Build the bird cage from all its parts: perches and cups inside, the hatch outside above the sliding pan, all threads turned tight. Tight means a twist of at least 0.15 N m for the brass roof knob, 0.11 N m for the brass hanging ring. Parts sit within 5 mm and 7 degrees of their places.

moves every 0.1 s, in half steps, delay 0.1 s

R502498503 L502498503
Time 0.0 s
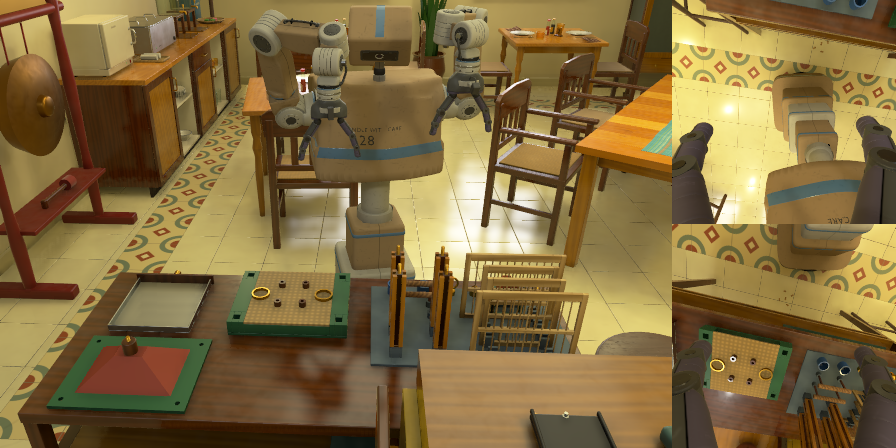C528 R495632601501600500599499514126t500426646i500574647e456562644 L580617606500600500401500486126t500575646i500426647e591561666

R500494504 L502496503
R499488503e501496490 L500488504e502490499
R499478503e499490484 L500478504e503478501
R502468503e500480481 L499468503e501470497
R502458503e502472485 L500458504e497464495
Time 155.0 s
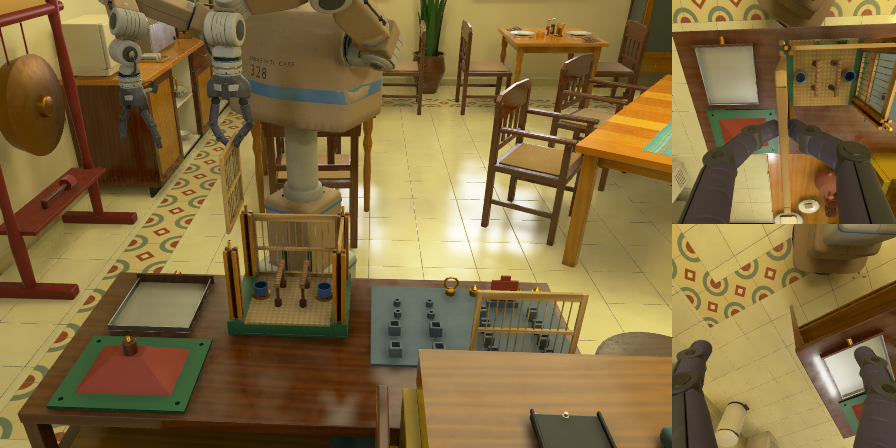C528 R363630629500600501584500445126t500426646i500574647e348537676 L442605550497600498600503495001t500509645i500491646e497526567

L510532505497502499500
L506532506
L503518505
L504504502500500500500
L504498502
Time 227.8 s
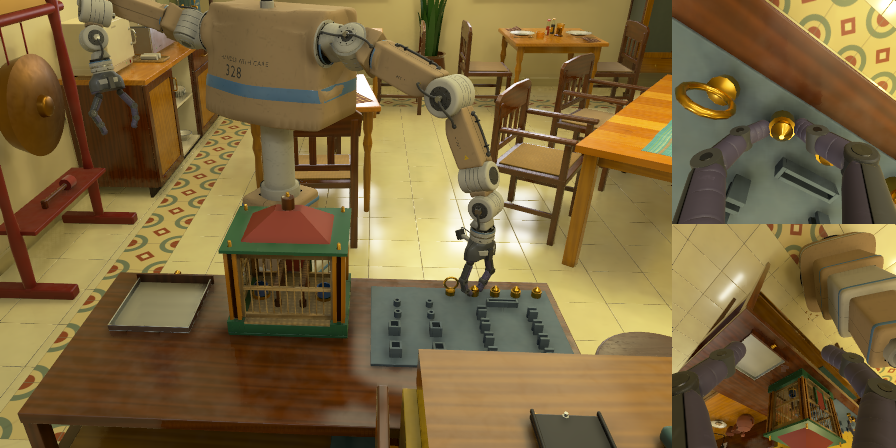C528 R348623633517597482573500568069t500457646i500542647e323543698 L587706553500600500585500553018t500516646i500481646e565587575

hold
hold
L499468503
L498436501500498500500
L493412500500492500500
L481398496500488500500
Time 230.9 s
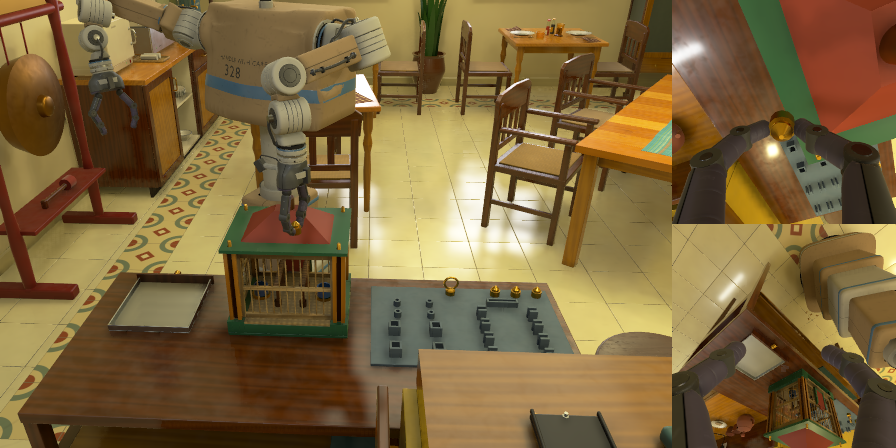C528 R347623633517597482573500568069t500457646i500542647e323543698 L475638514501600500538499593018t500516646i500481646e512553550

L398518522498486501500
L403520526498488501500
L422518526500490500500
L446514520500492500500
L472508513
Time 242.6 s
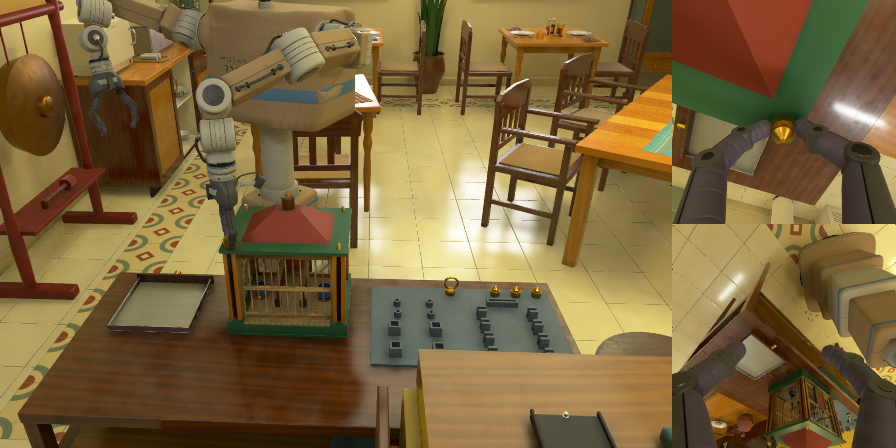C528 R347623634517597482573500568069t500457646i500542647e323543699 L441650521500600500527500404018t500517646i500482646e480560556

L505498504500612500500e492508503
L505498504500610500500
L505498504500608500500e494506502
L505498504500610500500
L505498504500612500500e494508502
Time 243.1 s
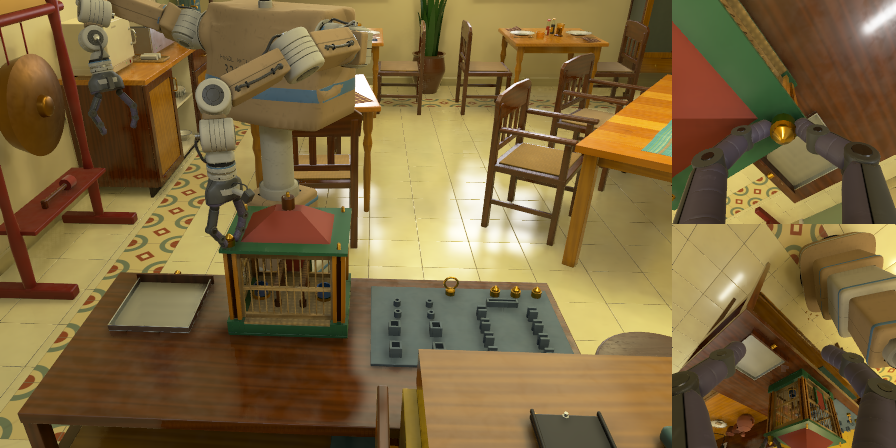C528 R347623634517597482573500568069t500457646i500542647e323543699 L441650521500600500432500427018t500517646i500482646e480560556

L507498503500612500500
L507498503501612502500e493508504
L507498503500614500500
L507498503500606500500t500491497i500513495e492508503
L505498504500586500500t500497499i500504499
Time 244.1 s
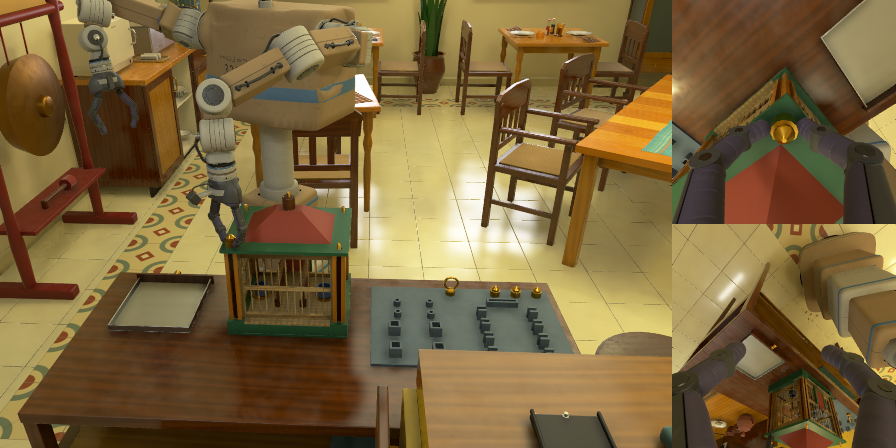C528 R347623634517597482573500568069t500457646i500542647e323543699 L441650521500600500424500565025t500520646i500479647e480559556

L504498502500422500500t500503500
L505498504500400500500
L505496504498390501500
L507498503498390501500
L507498503500388500500e490512504
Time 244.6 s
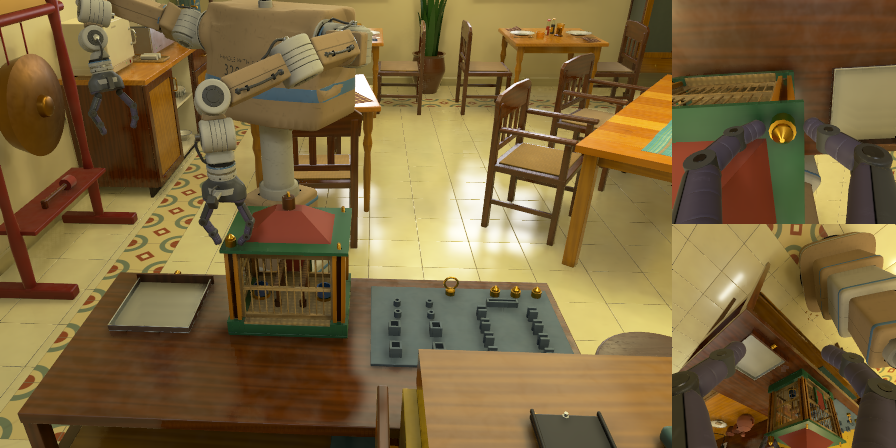C528 R347623634517597482573500568069t500457646i500542647e323543699 L441650521500600500400500497034t500526646i500475647e480563555

L505498504500388500500
L504496502500390500500e489504505
L505498504500390500500e490500504
L505498504500390500500e492500505
L506498506500390500500
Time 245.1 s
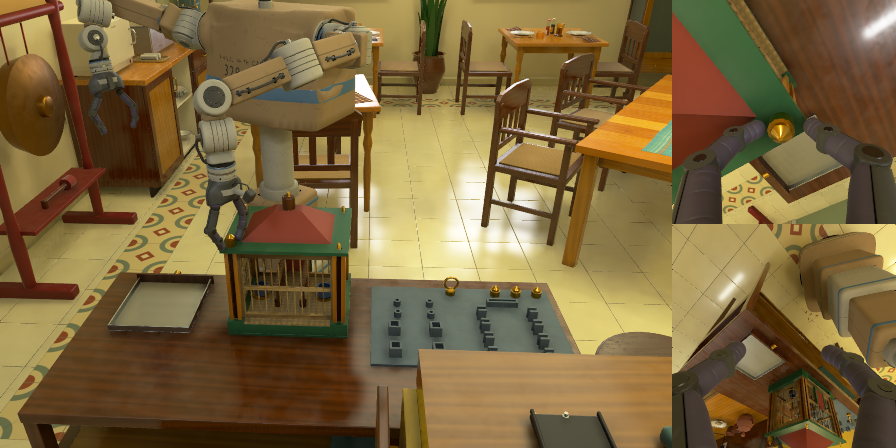C528 R347623634517597482573500568069t500457646i500542647e323543699 L441650521500600500452500412034t500526646i500475647e480564555

L505498504500390500500e490502504
L507498503500386500500
L507496503500388500500e492502503
L508498505500390500500e495502503
L505496504500390500500e492500503
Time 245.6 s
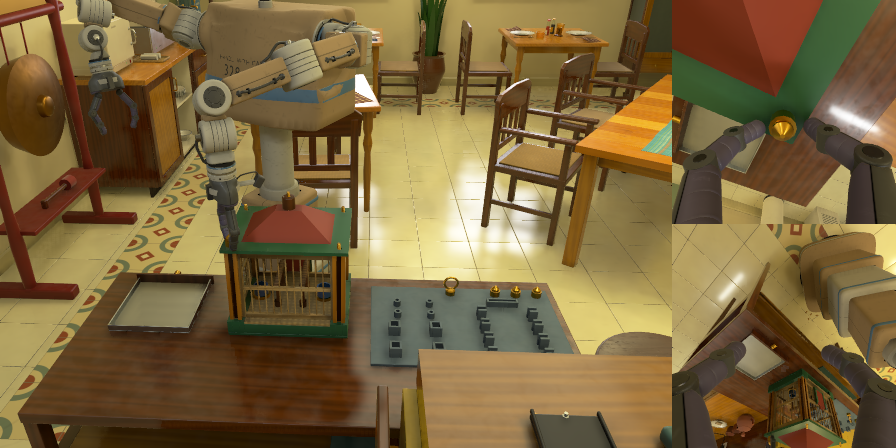C528 R347623634517597482573500568069t500457646i500542647e323543699 L441650521500600500551500414034t500526646i500475647e480564555

L505498504500390500500
L505498504500388500500e492502505
L507500503500388500500
L507498503500388500500e493502504
L505498504500386500500
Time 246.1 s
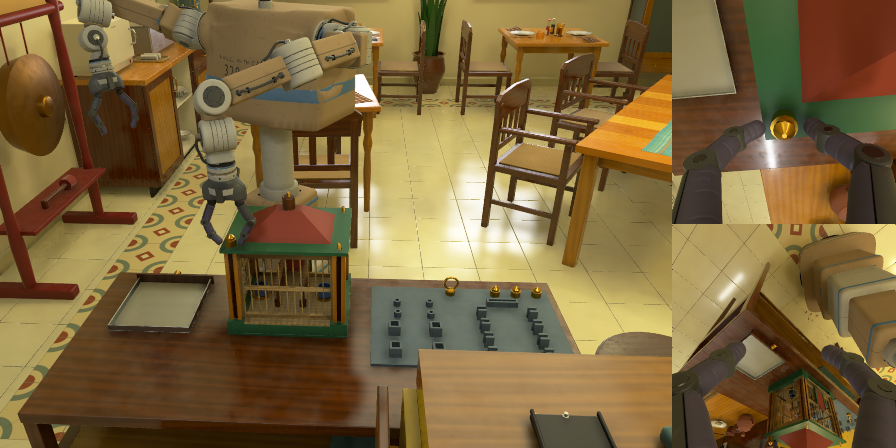C528 R347623634517597482573500568069t500457646i500542647e323543699 L441650521500600500600500499034t500526646i500475647e480564556

L505496504498390501500e499500503
L506498506500390500500e496498500
L507498503500388500500e492500503
L507498503500394500500t500494500i500505500
L505498504500412500500
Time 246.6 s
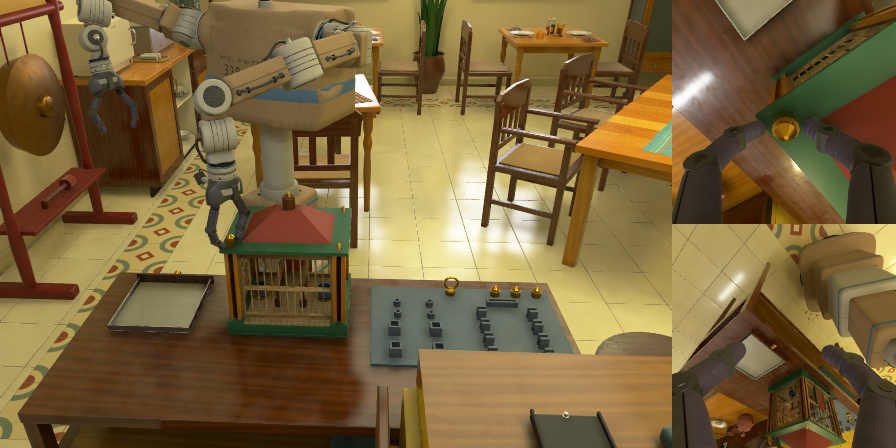C528 R347623634517597482573500568069t500457646i500542647e323543699 L441650521500600500550500587034t500526646i500475647e480564555

L505498504500436500500t500494500i500505500
L505498504498466501500t500499500i500505500
Li500505500
L507498503500498500500t500500499i500505500
Lt500497499i500501499
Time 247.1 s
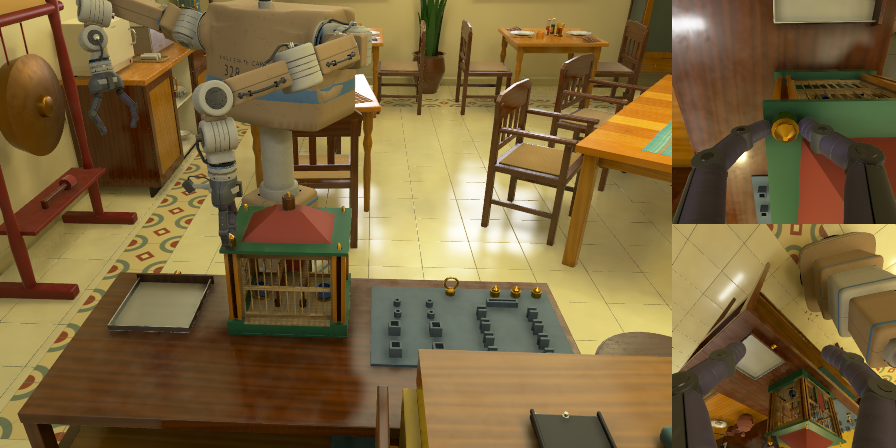C528 R347623634517597482573500568069t500457646i500542647e323543699 L441650521500600500503500600023t500521647i500482647e480566555

Lt500493498i500506498
L505498504500504500500t500489497i500512495
L505496504500524500500t500487496i500516494
L505496504500548500500
L506498501500576500500i500516494e494484502
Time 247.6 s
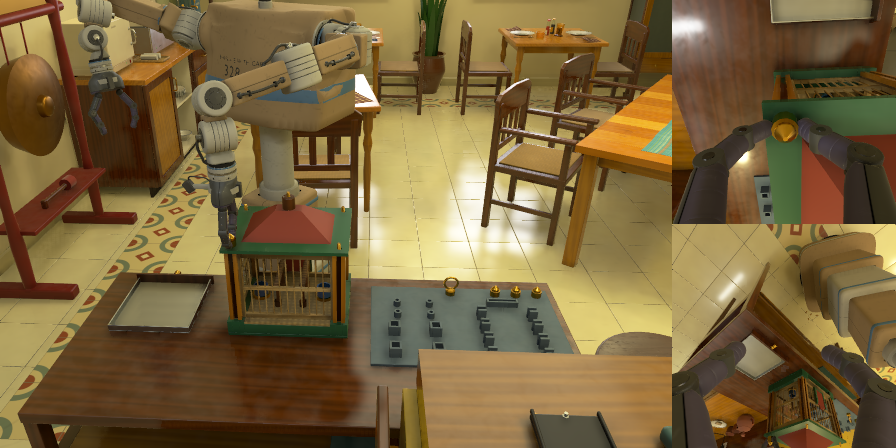C528 R347623634517597482573500568069t500457646i500542647e323543699 L441650521500600500510500599019t500519646i500483646e480566556

L504496502501598502500
L505496504501610502500
L505496504500612500500
L507496503500610500500
L507496503500610500500e496498500
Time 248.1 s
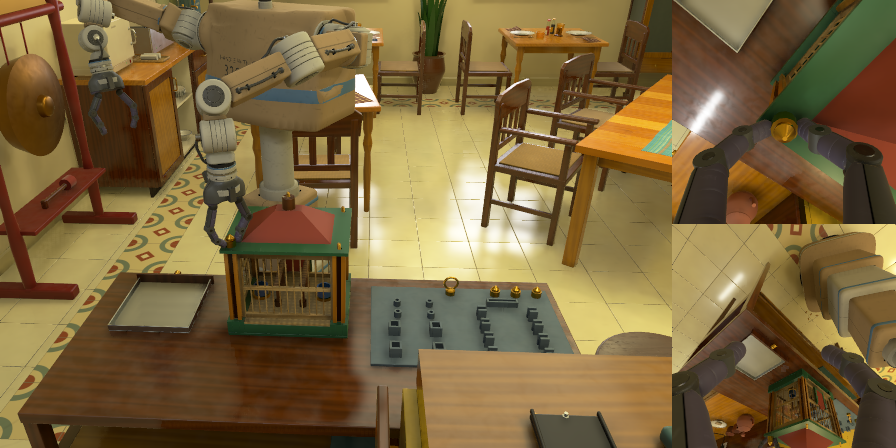C528 R347623634517597482573500568069t500457646i500542647e323543699 L441650521500600500583500555018t500518646i500483646e480561556

L505498504500612500500
L505498504501610502500e496504500
L505496504501610502500e496508500
L507498503500610500500
L507498503500612500500e492504503
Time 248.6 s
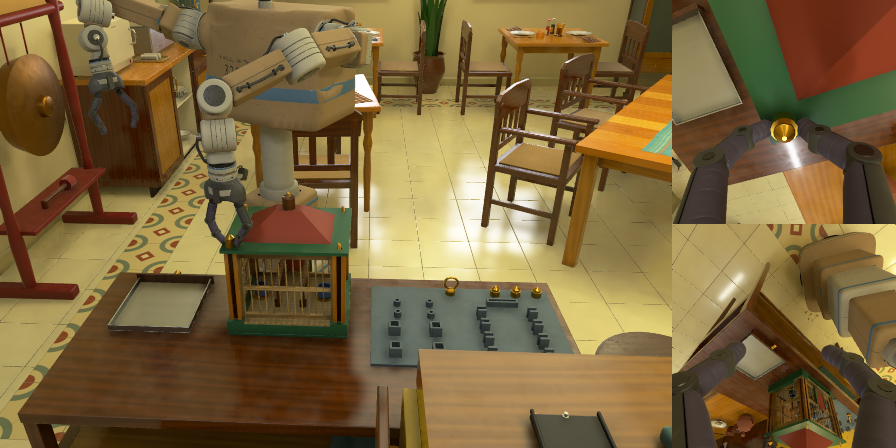C528 R347623634517597482573500568069t500457646i500542647e323543699 L441650521500600500590500457019t500518646i500483646e481560555

L505496504500612500500e490510504
L504498502500610500500
L504498502500612500500e489506502
L505496504500612500500
L505498504500610500500e494506502
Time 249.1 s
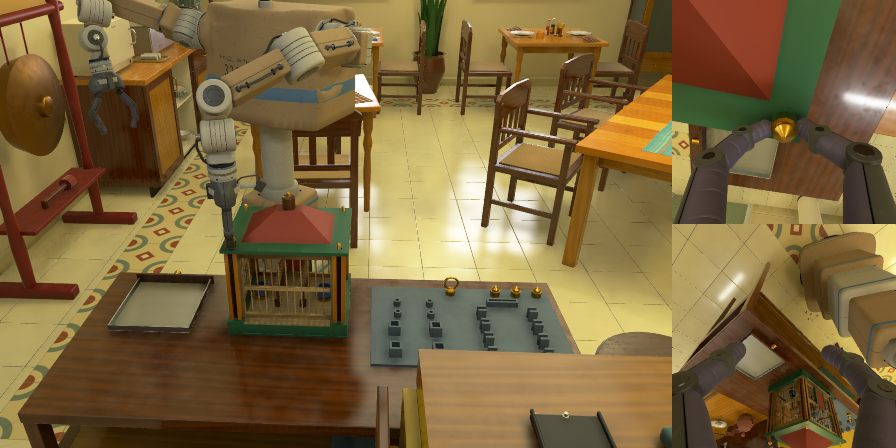C528 R347623634517597482573500568069t500457646i500542647e323543699 L441650521500600500508500400018t500518646i500483647e480560556

L504498502500610500500
L505496504500610500500e492508503
L505496504500612500500t500490496i500517493
L506498501501612502500e496506500
L506498501501612502500e496508500
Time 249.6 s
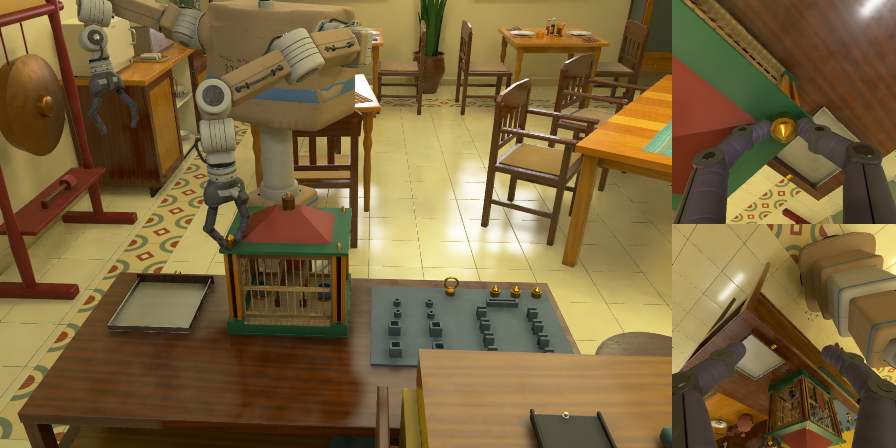C528 R347623634517597482573500568069t500457646i500542647e323543699 L441650521501600500419501441018t500518646i500483647e480560556

L506498501500614500500e493510500
L505496504500612500500
L505498504500608500500t500492497i500513495e494502502
L504498502500586500500t500497499i500505498
L504496502500564500500t500501500i500499500
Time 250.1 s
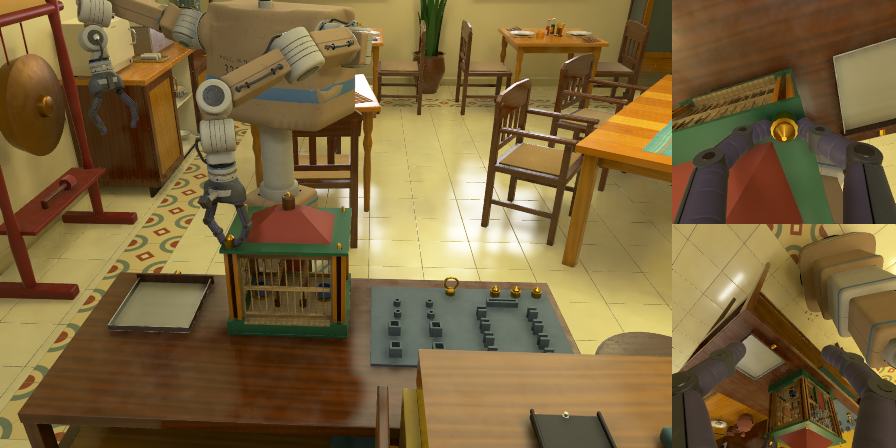C528 R347623634517597482573500568069t500457646i500542647e323543699 L441650521500600500408500539019t500518646i500483646e480560556

L505496504500534500500t500503500i500497500
L505496504501508502500t500505500i500495500
L506498501501478502500t500507500i500493500
L506498501500452500500t500504500i500495500
L505498504500422500500
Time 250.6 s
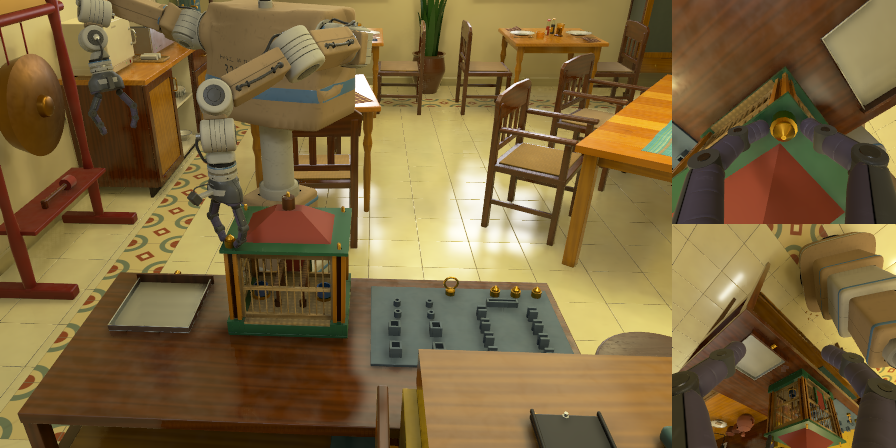C528 R347623634517597482573500568069t500457646i500542647e323543699 L441650521500600501420500559030t500524646i500478647e480559556

L505498504500400500500
L507498503499392498500
L507498503499390498500
L505498504500390500500
L505498504500390500500e491508501
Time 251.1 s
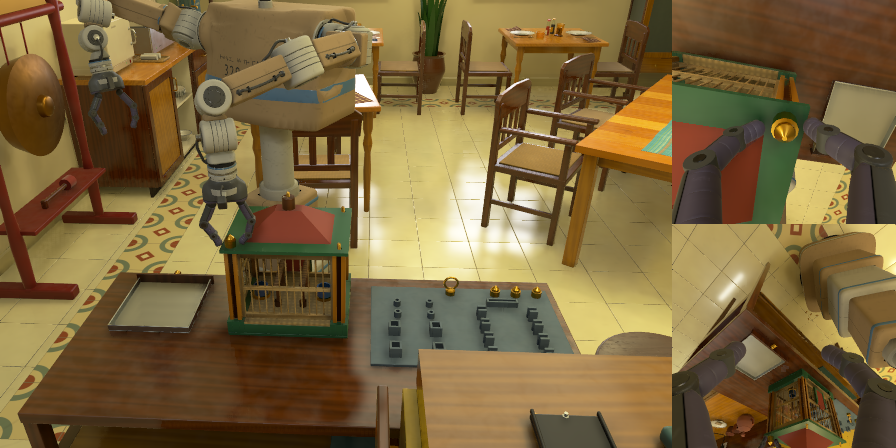C528 R347623634517597482573500568069t500457646i500542647e323543699 L441650521500600500403500474034t500526646i500475647e480564555

L505498504500388500500e493498504
L505498504500388500500
L505498504500390500500e492504503
L506498506500388500500e497498502
L505496504500388500500e494500502
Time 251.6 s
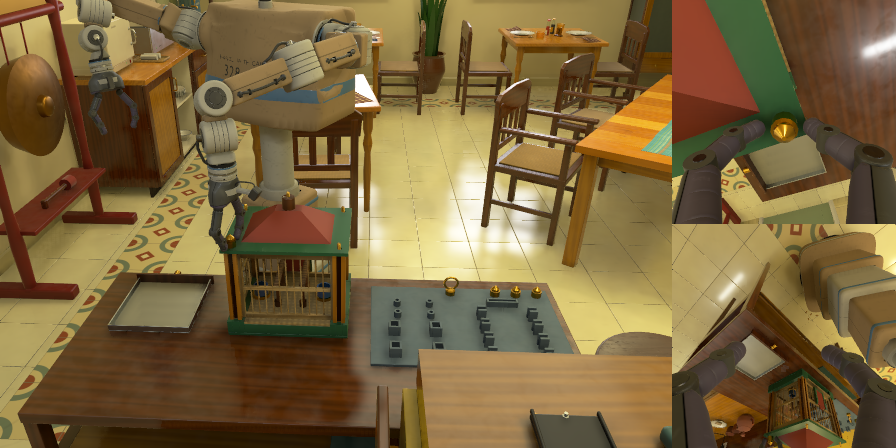C528 R347623634517597482573500568069t500457646i500542647e323543699 L441650521500600500472500404034t500526646i500475647e480564555

L505498504500388500500e492504503
L505498504500390500500
L505498504500388500500e493502504
L508498505500388500500
L505496504500388500500e492500503
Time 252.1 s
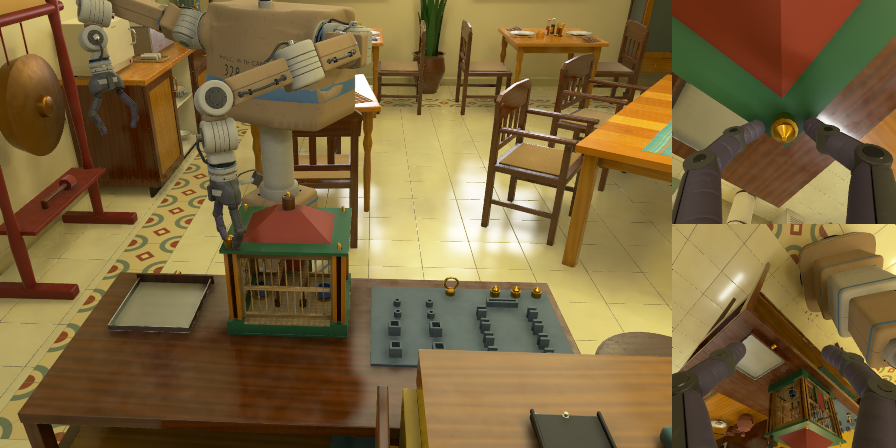C528 R347623634517597482573500568069t500457646i500542647e323543699 L441650521500600500568500427034t500526646i500475647e481564555

L505498504500388500500e490498506
L505498504500388500500
L505498504500390500500e491504501
L506498506500388500500e494500502
L505496504500386500500e492500503
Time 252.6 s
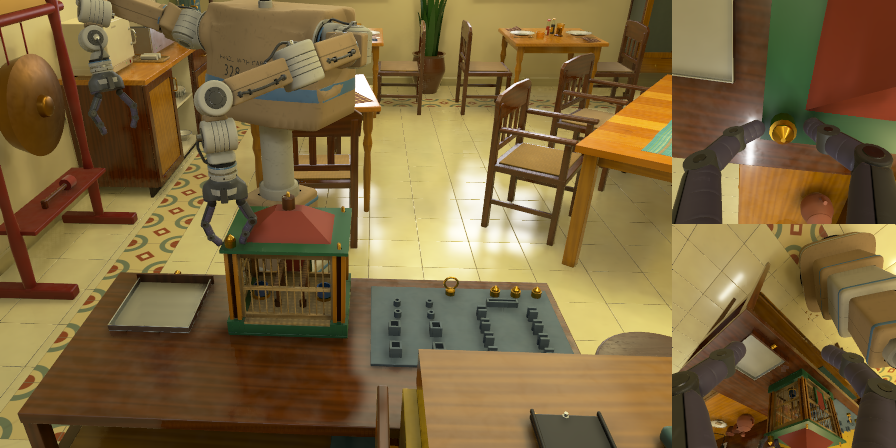C528 R347623634517597482573500568069t500457646i500542647e323543699 L441650521500600500598500521034t500526646i500475647e481564555

L507498503501388502500e495504503
L505498504500388500500
L505498504500394500500t500495500i500505500e492506503
L505500504500412500500
L507496503500438500500t500495500i500505500
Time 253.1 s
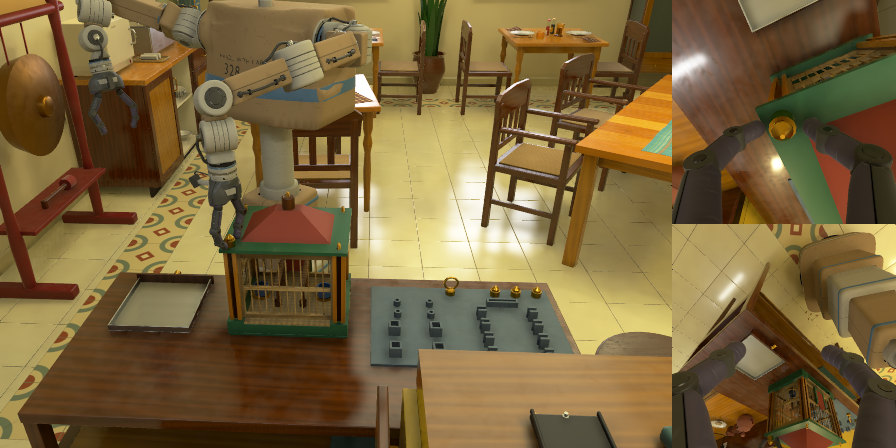C528 R347623634517597482573500568069t500457646i500542647e323542699 L441650522500600501531499595032t500525646i500476647e481564555

L505496504498466501500t500495500i500505500
L505498504500488500500t500495500i500505500
L505500504500498500500t500498500i500501500
Lt500497499i500505498
Lt500494497i500511496
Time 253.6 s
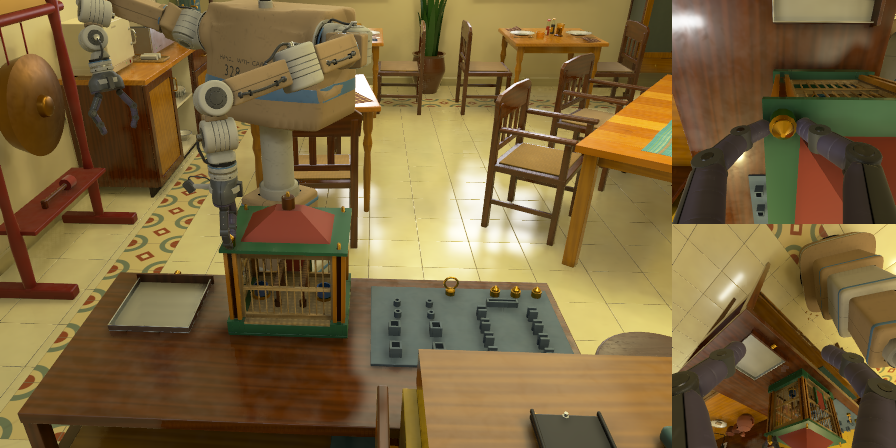C528 R347623634517597482573500568069t500457646i500542647e323543699 L441650522500600500501500600021t500518647i500481647e481565555

Lt500491496i500516494
Lt500491496
Lt500490497
hold
L505496504500512500500t500484494i500524490
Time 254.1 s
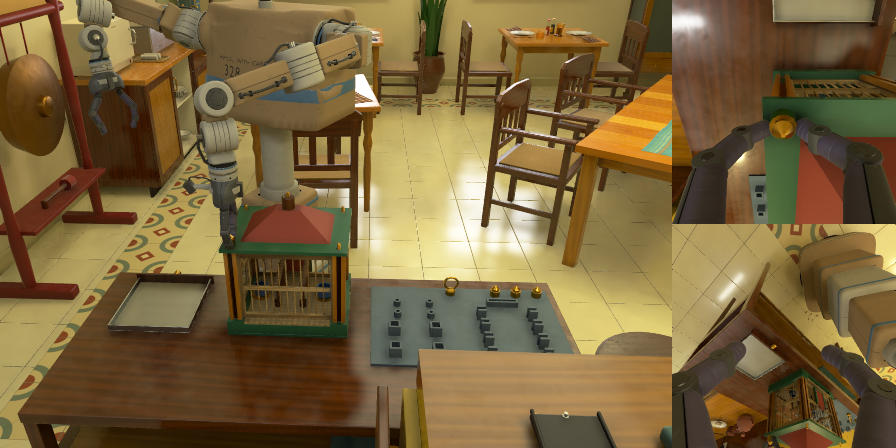C528 R347623634517597482573500568069t500457646i500542647e323543699 L441650522500600500502500600018t500517645i500482646e481566555

L505496504500534500500t500478489i500533483
L504498502500558500500t500478489i500533482
L503496505500580500500t500477489i500534482
L503496505500594500500t500477489e493484504
L505496504501598502500
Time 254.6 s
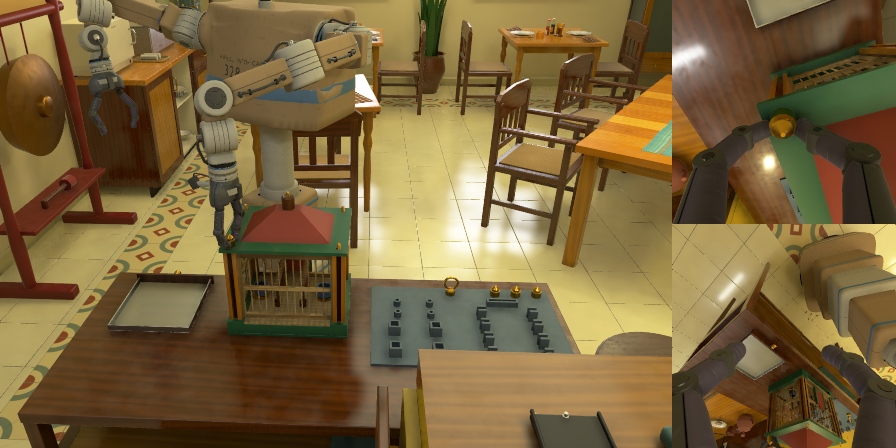C528 R347623634517597482573500568069t500457646i500542647e323543699 L441650521500600500541500591016t500516645i500483646e481564555

L505496504501600502500i500535481
L506496506500596500500
L506496506500598500500
L506496506500596500500e490504506
L506496506500600500500e492508503
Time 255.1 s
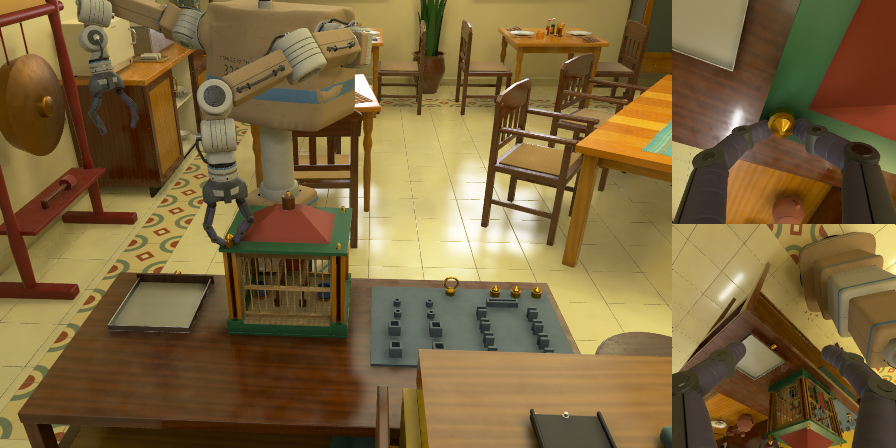C528 R347623634517597482573500568069t500457646i500542647e323543699 L441650521500600500597500524015t500515645i500483646e481559555

L509496506500598500500e494506502
L509496506500600500500e490506506
L509496504500598500500e488506507
L509496504499598498500e490504504
L509496504500598500500e492506503
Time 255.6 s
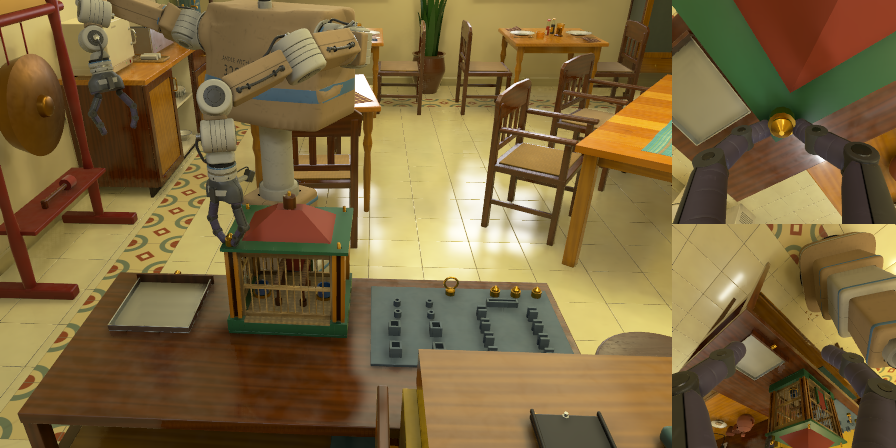C528 R347623634517597482573500568069t500457646i500542647e323543699 L441650522500600500578500437015t500515645i500483646e481560555

L509496504500584500500
L509496504500558500500
L509496504499540498500
L508496502499534498500e489510502
L508496502500532500500
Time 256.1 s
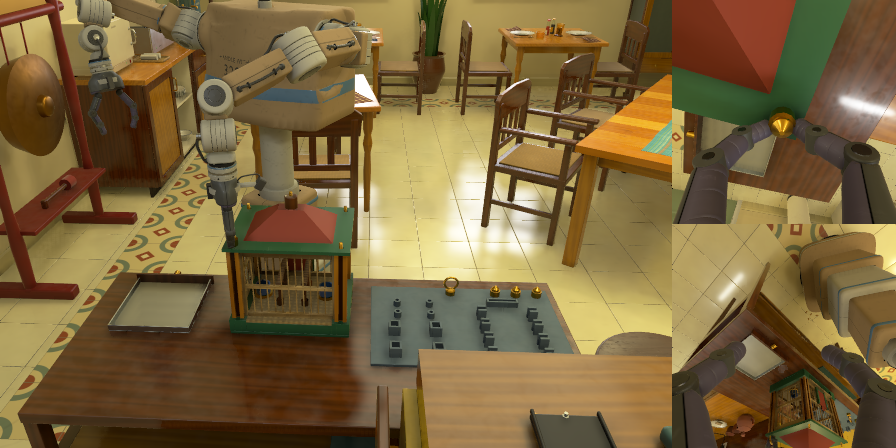C528 R347623634517597482573500568069t500457646i500542647e323543699 L441650522500600500523500403015t500515645i500483646e481559555

L510496501500532500500
L510496501500528500500
L508496502500520500500
L508496502499516498500
L508496502499516498500e489508505
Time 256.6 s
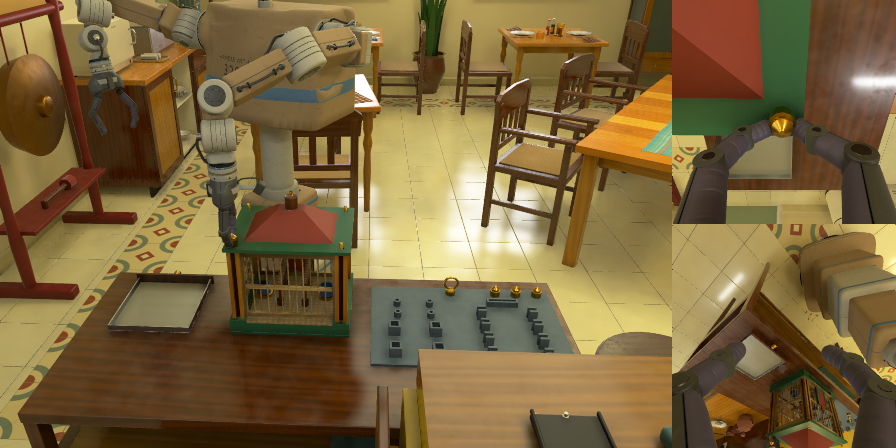C528 R347623634517597482573500568069t500457646i500542647e323542699 L441650522500600500497500400015t500515645i500483646e481559555

L508496502500514500500
L510496501500514500500
L510496501500514500500
L510496501500514500500
L508496502500514500500
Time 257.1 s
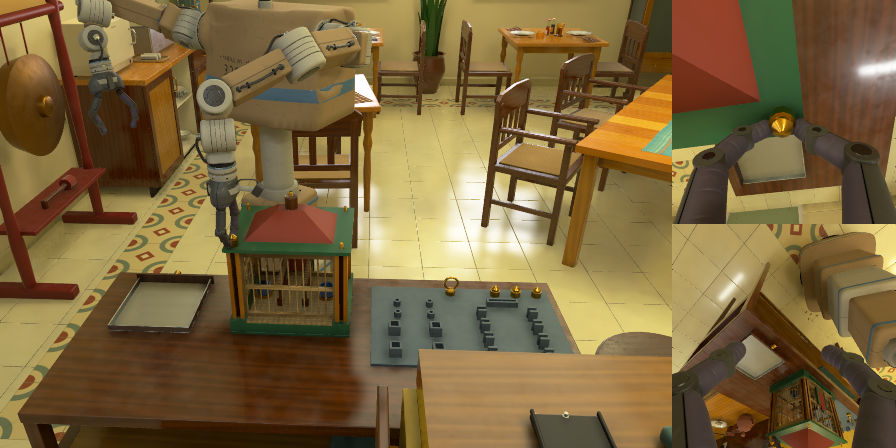C528 R347623634517597482573500568069t500457646i500542647e323543699 L441650522500600500482500402015t500515645i500483646e481559555

L508496502499514498500
L508496502499514498500
L510496501500514500500
L510496501500522500500e494514502
L510496501500534500500e494512502
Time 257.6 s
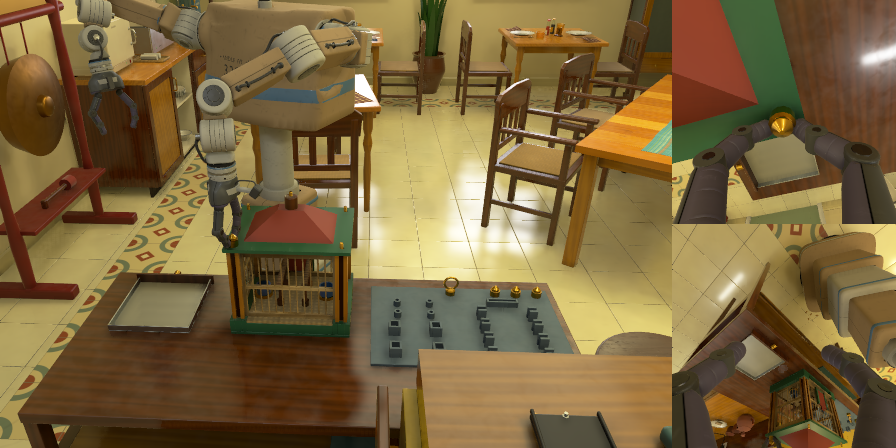C528 R347623634517597482573500568069t500457646i500542647e323543699 L441650522500600501469501405015t500515645i500483646e481559555

L508496502500536500500e492506503
L508496502497526499500
L507496500497516499500
L507496500500514500500
L507496500500514500500
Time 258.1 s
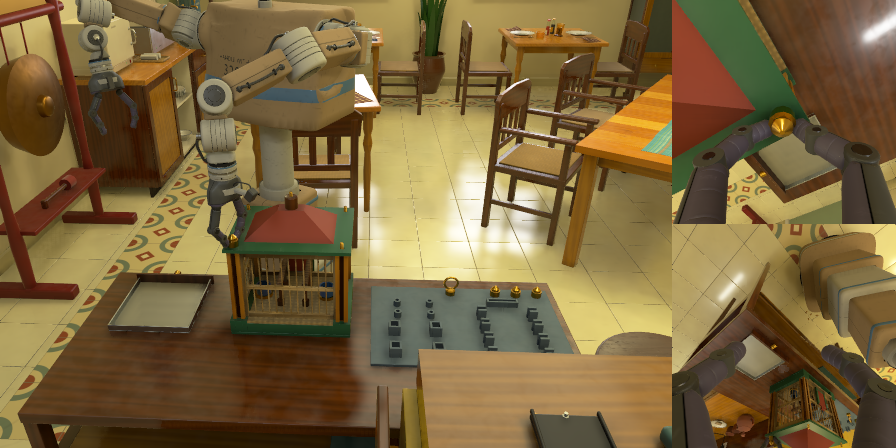C528 R347623634517597482573500568069t500457646i500542647e323542699 L441650522500600500446500416015t500515645i500483646e481559555

L507496500500516500500e492510503
L507496500500522500500
L509496499500532500500
L507496500500542500500e490504504
L507496500497546499500
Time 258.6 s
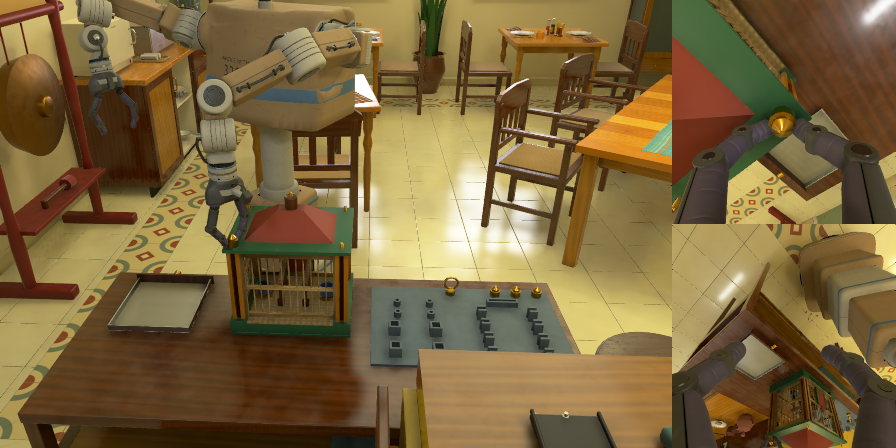C528 R347623634517597482573500568069t500457646i500542647e324543699 L441650522500600501430500429015t500515645i500483646e481560555

L507496500497538499500
L508496497500526500500
L508496497500518500500t500483491i500526485e492508503
L506498501500516500500t500489496i500515493e494512499
L506498501500514500500t500504504i500495505
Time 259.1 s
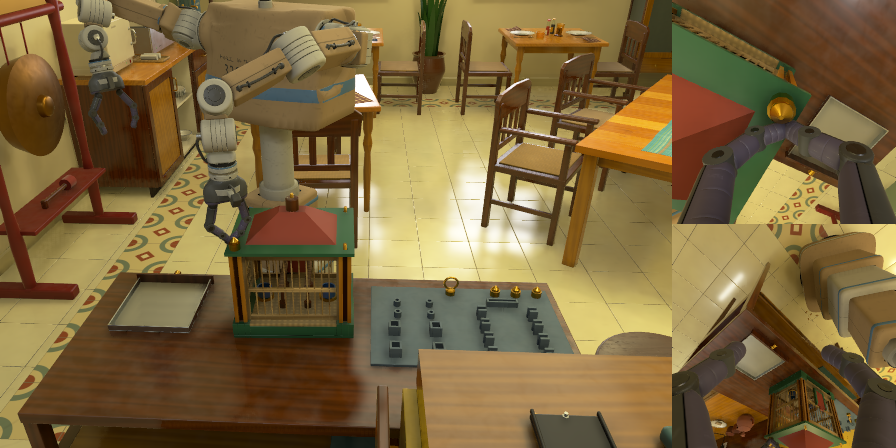C528 R347623634517597482573500568069t500457646i500542647e323543699 L441650522500600500412500453000t500507642i500496641e481559555

L506498501500514500500t500503504
L506498501500522500500t500500502i500498503
L506498501498534501500t500496501i500501502
L506498501498540501500t500495500e495508503
L506498501500526500500t500497499i500502500
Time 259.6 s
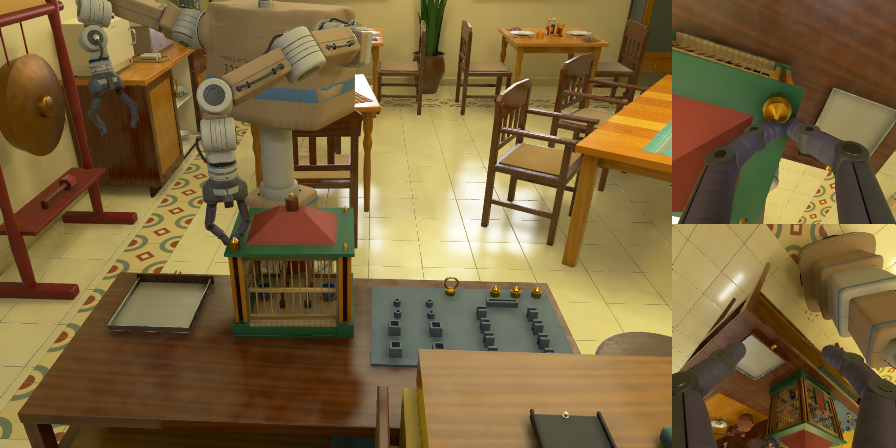C528 R347623634517597482573500568069t500457646i500542647e323542698 L441650522500600500404500473000t500508646i500493646e481559555

Lt500487493i500517491
L506500501500502500500t500479488i500529482
Lt500476486i500533478
Lt500484491i500524486
L504498502t500491495i500515493
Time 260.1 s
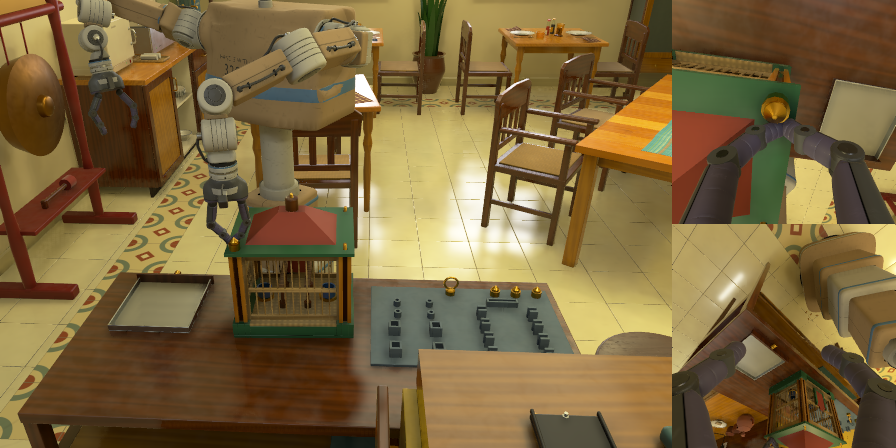C528 R347623634517597482573500568069t500457646i500542647e323542698 L441650522500600500401500485000t500505645i500495646e481560555

Lt500498498i500505498
Lt500500499i500502499
hold
Li500502499
Lt500499499i500501499
Lt500506500i500494500
Lt500517500i500483501
Lt500520501i500478502
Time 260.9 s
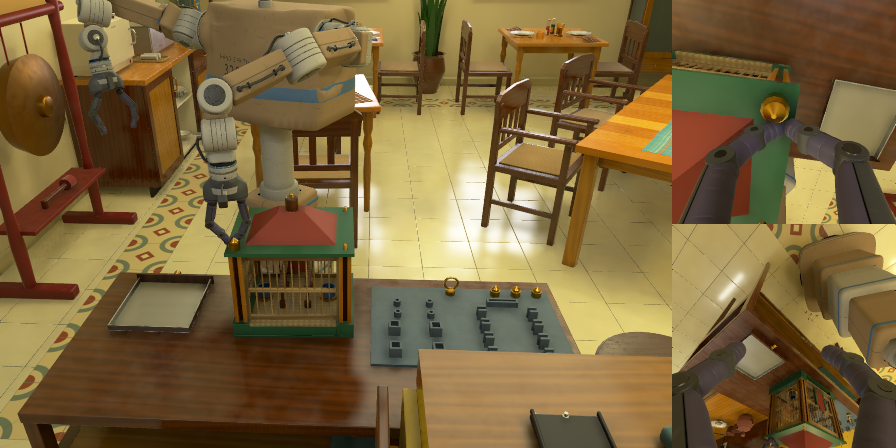C528 R347623634517597482573500568069t500457646i500542647e323542698 L441650522500600500401500484000t500509645i500493645e481560555

Li500481501
Li500487500
Lt500501500i500496500
Li500501500
hold
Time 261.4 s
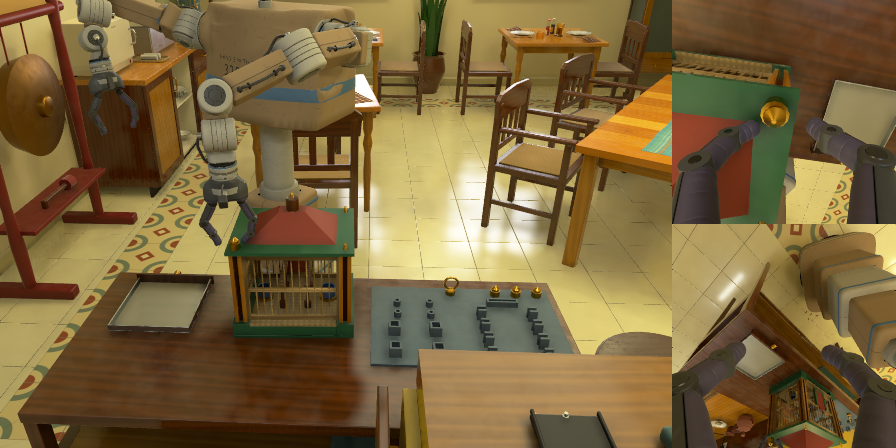C528 R347623634517597482573500568069t500457646i500542647e323542699 L441650522500600500401500484041t500528646i500470647e481560555

hold
hold
Lt500498500i500503500
Lt500497499i500505499
Lt500499500i500502500
Lt500499500
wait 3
L508496497
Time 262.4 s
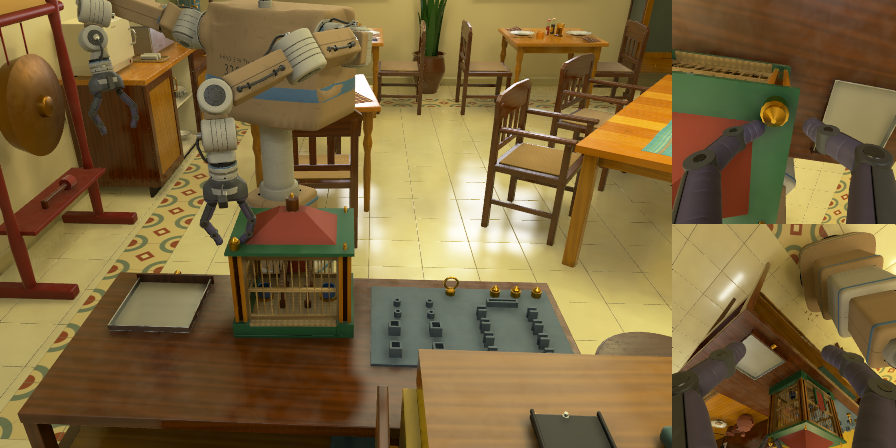C528 R347623634517597482573500568069t500457646i500542647e323542699 L441650522500600500401500484034t500526646i500475647e481560555

L514496491
L514498489
L514500489
L511498491500484500500
L506498498500462500500
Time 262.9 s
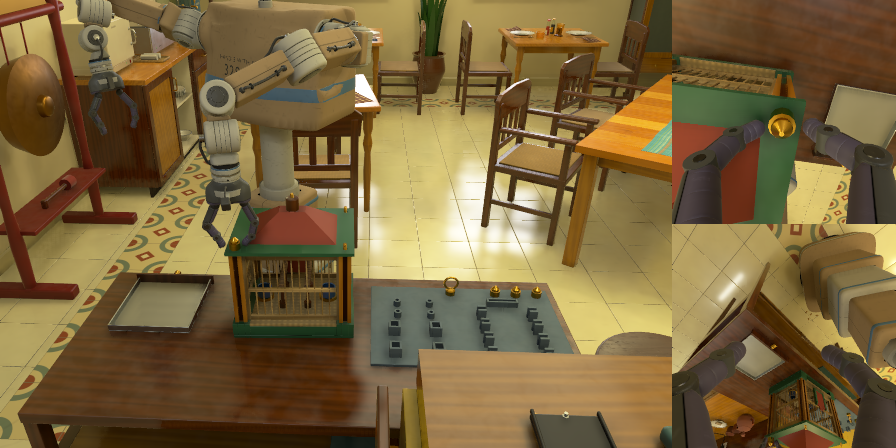C528 R347623634517597482573500568069t500457646i500542647e323542699 L443650519500600500401500483034t500525646i500475647e481560555

L504498502500434500500
L505498504500410500500
L505498504500398500500
L505498504500394500500
L506498506499394498500e489506502
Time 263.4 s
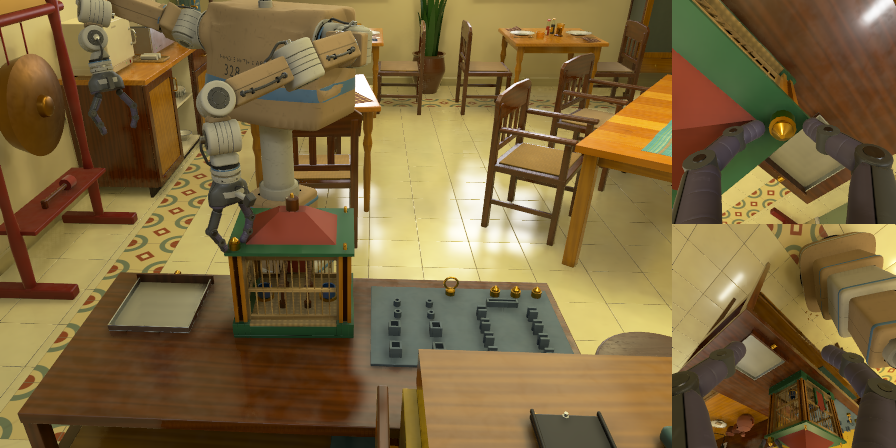C528 R347623634517597482573500568069t500457646i500542647e323542699 L443650518500600501439500421034t500525646i500475647e481564555

L506498506499394498500e493496504
L505496504500394500500e490502504
L505496504500394500500t500498500i500503500
L505498504500408500500t500496500i500505500e490504504
L505500504500430500500t500496500i500505500
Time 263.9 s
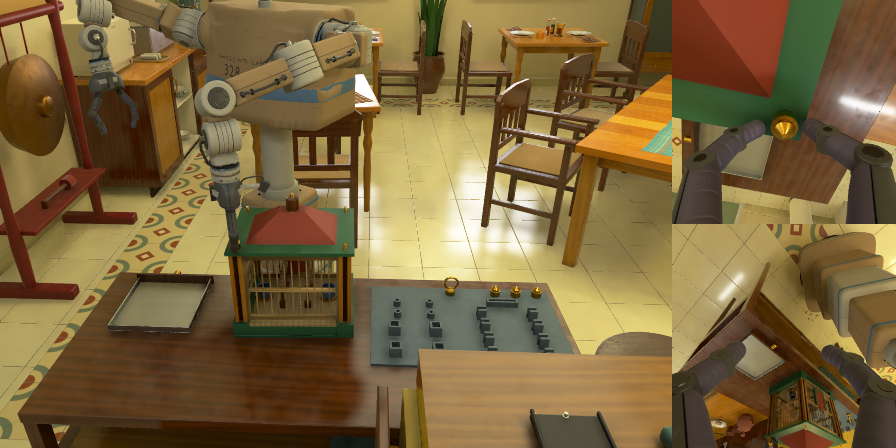C528 R347623634517597482573500568069t500457646i500542647e323542699 L443650519500600500532500405032t500524646i500476647e480565555

L507498503500458500500t500496500i500505500
Lt500496500i500505500
Lt500496500i500505500
L506498506498500501500t500496500i500505500
Lt500498499i500505498
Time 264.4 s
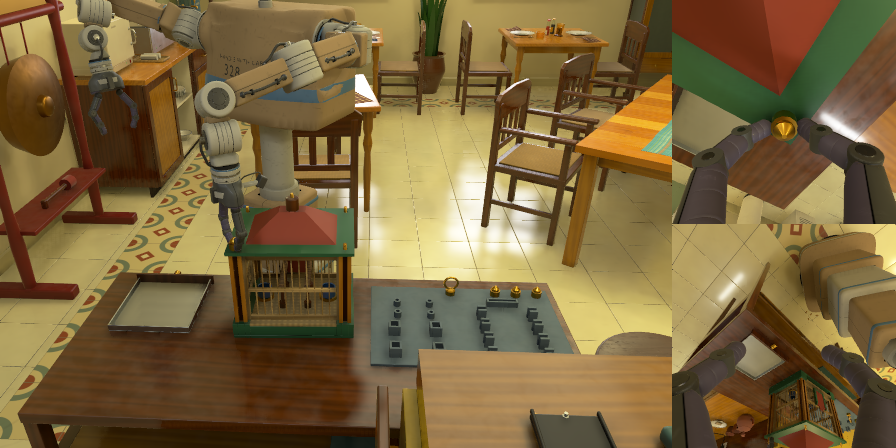C528 R347623634517597482573500568069t500457646i500542647e323542699 L443650518500600500555500416020t500519646i500482647e480565555

L505498504t500493497i500511495
Lt500489496i500516493
hold
Lt500489496i500517494
L505496504500508500500t500482492i500527487
L505496504500518500500t500476489i500534482
